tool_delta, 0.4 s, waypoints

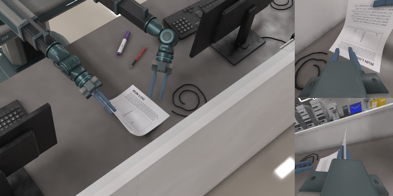R -69 1506 898, 69 18 -71, -72 35 -61, 2. L 98 1579 1011, -21 49 -85, -97 -1 23, 30. Camera 1630, 3 84 53, 100 -4 0

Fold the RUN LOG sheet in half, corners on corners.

R499496500500500494498 L499500501500500500500
